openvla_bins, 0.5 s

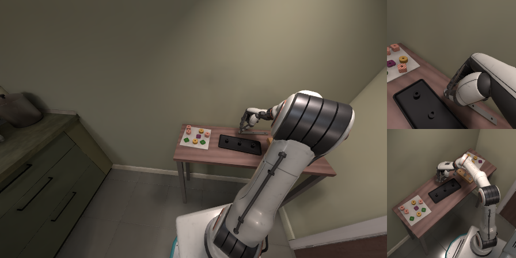R 323 -10 844, -30 69 66, -16 -72 68, 0, tips 21 56 176, 23 79 178, 9 64 89, -14 61 80, -31 59 72. Base. Camera 683, 0 -73 -69

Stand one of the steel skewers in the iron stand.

71 150 115 129 128 126 0 128 128 128 128 128 128 128 128 128 128 128 128 128 128 128 128 128 128
